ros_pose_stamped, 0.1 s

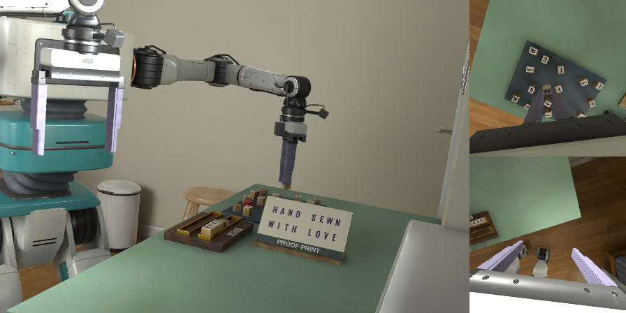R 417 -141 227, 0 0 -100, 0 -100 0, 128. L 296 573 89, 0 0 -100, 86 -51 0, 21. Base. Camera 1331 -632 418, -71 68 -17, 68 73 11
right_pose: {position: {x: 0.4169, y: -0.1406, z: 0.2274}, orientation: {x: 1.000, y: 0.000, z: 0.000, w: 0.000}}
right_gripper: {position: 0.1280}
left_pose: {position: {x: 0.2958, y: 0.5725, z: 0.0890}, orientation: {x: -0.870, y: -0.493, z: -0.001, w: 0.000}}
left_gripper: {position: 0.0208}
base: {forward: 0.0000, left: 0.0000, turn_left: 0.000}

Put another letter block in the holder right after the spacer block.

right_pose: {position: {x: 0.4171, y: -0.1410, z: 0.2272}, orientation: {x: 1.000, y: 0.000, z: -0.001, w: 0.000}}
left_pose: {position: {x: 0.3105, y: 0.5298, z: 0.0950}, orientation: {x: -0.936, y: -0.351, z: -0.001, w: 0.000}}
left_gripper: {position: 0.0000}
base: {forward: 0.0001, left: 0.0000, turn_left: 0.000}
